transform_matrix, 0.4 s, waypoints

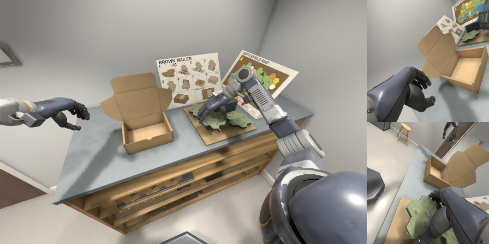R 516 -320 946, -1 -2 -100, 26 96 -2, 96, tips 14 -15 120, 21 106 124, 4 102 126, -12 104 122, -28 99 105. L 562 201 1054, 22 -14 -97, -81 53 -26, 28, tips 15 -25 124, 21 -69 125, 4 -68 125, -12 -69 121, -27 -71 109. Base. Head -19 43. Camera 112 -28 1378, 69 -24 -68, -33 -94 0
right matrix: -0.965 0.262 -0.008 0.516 0.262 0.965 -0.016 -0.320 0.003 -0.017 -1.000 0.946; gripper: 0.096; thumb: 0.014 -0.015 0.120; index: 0.021 0.106 0.124; middle: 0.004 0.102 0.126; ring: -0.012 0.104 0.122; little: -0.028 0.099 0.105
left matrix: -0.544 -0.809 0.222 0.562 -0.839 0.526 -0.138 0.201 -0.005 -0.261 -0.965 1.054; gripper: 0.028; thumb: 0.015 -0.025 0.124; index: 0.021 -0.069 0.125; middle: 0.004 -0.068 0.125; ring: -0.012 -0.069 0.121; little: -0.027 -0.071 0.109
base: 0.000 0.000 0.000
head: -0.340 0.746

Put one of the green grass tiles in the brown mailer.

right matrix: -0.962 0.271 -0.008 0.548 0.272 0.962 -0.015 -0.239 0.003 -0.017 -1.000 0.965; gripper: 0.088; thumb: 0.014 -0.009 0.122; index: 0.022 0.099 0.126; middle: 0.004 0.103 0.125; ring: -0.012 0.102 0.123; little: -0.028 0.099 0.106
left matrix: -0.547 -0.807 0.221 0.563 -0.837 0.529 -0.139 0.201 -0.004 -0.261 -0.965 1.054; thumb: 0.015 -0.026 0.124; index: 0.021 -0.068 0.125; ring: -0.013 -0.069 0.121
base: 0.001 0.000 0.000
head: -0.338 0.746
